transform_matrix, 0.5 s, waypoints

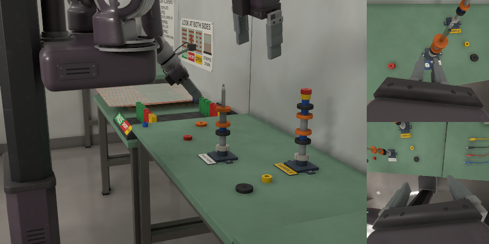R 323 -256 438, 23 23 -95, 17 -97 -19, 94. L 411 282 215, 60 -18 -78, -30 -95 -1, 22. Base. Camera -171 -1098 543, 35 90 -27, 93 -36 -1
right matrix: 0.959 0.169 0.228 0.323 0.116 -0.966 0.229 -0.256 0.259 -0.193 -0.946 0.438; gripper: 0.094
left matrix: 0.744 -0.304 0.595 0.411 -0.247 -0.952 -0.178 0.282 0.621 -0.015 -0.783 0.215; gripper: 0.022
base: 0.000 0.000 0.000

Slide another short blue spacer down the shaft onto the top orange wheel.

right matrix: 0.959 0.170 0.228 0.323 0.116 -0.966 0.231 -0.256 0.260 -0.195 -0.946 0.438
left matrix: 0.732 -0.343 0.588 0.468 -0.272 -0.939 -0.210 0.228 0.625 -0.006 -0.781 0.291; gripper: 0.000
